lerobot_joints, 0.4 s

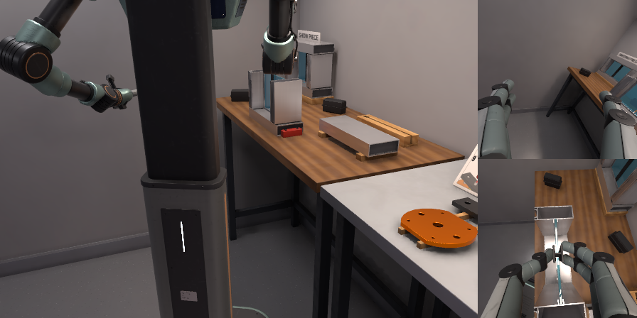R joints 25 -3 101 9 -95 67, 626 -172 1177, 51 20 -84, 43 -90 4, 8, tips 0 -12 144, 12 13 145, -12 13 145. L joints -47 25 113 58 17 74, 379 333 1057, 98 0 -20, 8 -94 34, 126, tips 0 75 145, 12 -74 147, -12 -74 147. Torso joints 936. Base. Camera -1037 -304 1386, 92 16 -37, 16 -99 -4
{"right_j1.pos": 25.4, "right_j2.pos": -3.4, "right_j3.pos": 101.4, "right_j4.pos": 8.5, "right_j5.pos": -95.2, "right_j6.pos": 67.3, "right_grip.pos": 6, "right_thumb_x.pos": 0.0, "right_thumb_y.pos": -12.0, "right_thumb_z.pos": 143.5, "right_index_x.pos": 11.5, "right_index_y.pos": 13.0, "right_index_z.pos": 145.4, "right_middle_x.pos": -11.5, "right_middle_y.pos": 12.9, "right_middle_z.pos": 145.4, "left_j1.pos": -47.1, "left_j2.pos": 24.8, "left_j3.pos": 113.5, "left_j4.pos": 58.0, "left_j5.pos": 16.9, "left_j6.pos": 74.4, "left_grip.pos": 100, "left_thumb_x.pos": 0.0, "left_thumb_y.pos": 75.1, "left_thumb_z.pos": 145.4, "left_index_x.pos": 11.5, "left_index_y.pos": -74.1, "left_index_z.pos": 146.5, "left_middle_x.pos": -11.5, "left_middle_y.pos": -74.1, "left_middle_z.pos": 146.5, "t1.pos": 935.7, "forward.pos": 0.0, "left.pos": 0.0, "turn_left.pos": 0.0}

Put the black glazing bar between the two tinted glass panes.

{"right_j1.pos": 20.4, "right_j2.pos": -2.9, "right_j3.pos": 96.5, "right_j4.pos": 9.0, "right_j5.pos": -85.4, "right_j6.pos": 65.6, "right_grip.pos": 0, "right_thumb_x.pos": 0.0, "right_thumb_y.pos": 14.1, "right_thumb_z.pos": 128.5, "right_index_x.pos": 11.5, "right_index_y.pos": -10.8, "right_index_z.pos": 133.4, "right_middle_x.pos": -11.5, "right_middle_y.pos": -12.1, "right_middle_z.pos": 132.4, "left_j1.pos": -47.0, "left_j2.pos": 24.8, "left_j3.pos": 113.5, "left_j4.pos": 58.0, "left_j5.pos": 16.9, "left_j6.pos": 74.5, "left_grip.pos": 100, "left_thumb_x.pos": 0.0, "left_thumb_y.pos": 75.2, "left_thumb_z.pos": 145.4, "left_index_x.pos": 11.5, "left_index_y.pos": -74.1, "left_index_z.pos": 146.5, "left_middle_x.pos": -11.5, "left_middle_y.pos": -74.1, "left_middle_z.pos": 146.5, "t1.pos": 935.7, "forward.pos": 0.0, "left.pos": 0.0, "turn_left.pos": 0.0}
